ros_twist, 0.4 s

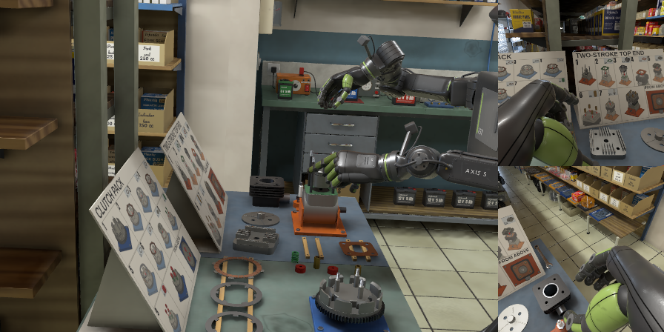R 502 -194 315, 46 39 -80, 61 -79 -4, 44, tips 15 20 124, 21 77 125, 4 80 125, -12 80 122, -27 82 109. L 537 261 217, 37 -63 -68, -91 -12 -39, 67, tips 15 9 124, 15 -103 125, 6 -43 74, -10 -40 66, -21 -39 60. Base. Camera 733 1591 611, 0 -96 -27, -100 -1 5

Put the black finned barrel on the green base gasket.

right_twist: {linear: {x: 0.143, y: -0.019, z: -0.171}, angular: {x: 0.05, y: 0.43, z: -0.42}}
right_gripper: {position: 0.050}
right_thumb: {thumb_x: -0.003, thumb_y: -0.025, thumb_z: 0.002}
right_index: {index_x: 0.000, index_y: 0.014, index_z: 0.002}
right_middle: {middle_x: 0.000, middle_y: 0.006, middle_z: 0.000}
right_ring: {ring_x: 0.000, ring_y: 0.000, ring_z: 0.000}
right_little: {little_x: 0.000, little_y: 0.000, little_z: 0.000}
left_twist: {linear: {x: 0.002, y: 0.096, z: -0.004}, angular: {x: -0.02, y: -0.21, z: 0.07}}
left_gripper: {position: 0.067}
left_thumb: {thumb_x: 0.000, thumb_y: 0.000, thumb_z: 0.000}
left_index: {index_x: 0.000, index_y: 0.000, index_z: 0.000}
left_middle: {middle_x: 0.000, middle_y: 0.000, middle_z: 0.000}
left_ring: {ring_x: 0.000, ring_y: 0.000, ring_z: 0.000}
left_little: {little_x: 0.000, little_y: 0.000, little_z: 0.000}
cmd_vel: {linear: {x: 0.000, y: 0.000}, angular: {z: 0.000}}
